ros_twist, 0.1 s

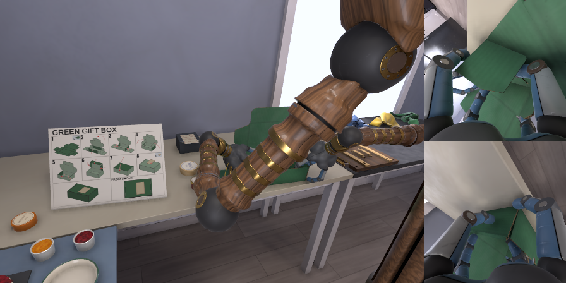R 506 -95 57, 60 7 -80, -11 99 0, 27, tips 0 -15 176, 64 0 179, -1 32 178, -76 -6 181. L 562 131 51, -6 -82 -57, 4 57 -82, 53, tips 0 42 178, 86 -1 183, 0 -30 179, -106 -1 181. Base. Camera -239 662 632, 84 -32 -44, -34 -94 4

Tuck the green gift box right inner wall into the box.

right_twist: {linear: {x: 0.000, y: 0.000, z: 0.000}, angular: {x: 0.00, y: 0.00, z: 0.00}}
right_gripper: {position: 0.013}
right_thumb: {thumb_x: 0.000, thumb_y: -0.012, thumb_z: 0.016}
right_index: {index_x: 0.000, index_y: 0.000, index_z: 0.000}
right_middle: {middle_x: 0.010, middle_y: -0.016, middle_z: 0.002}
right_ring: {ring_x: 0.000, ring_y: 0.000, ring_z: 0.000}
left_twist: {linear: {x: 0.000, y: 0.000, z: 0.000}, angular: {x: 0.00, y: 0.00, z: 0.00}}
left_gripper: {position: 0.067}
left_thumb: {thumb_x: 0.000, thumb_y: 0.000, thumb_z: 0.000}
left_index: {index_x: 0.000, index_y: 0.000, index_z: 0.000}
left_middle: {middle_x: 0.000, middle_y: 0.000, middle_z: 0.000}
left_ring: {ring_x: 0.000, ring_y: 0.000, ring_z: 0.000}
cmd_vel: {linear: {x: 0.000, y: 0.000}, angular: {z: 0.00}}
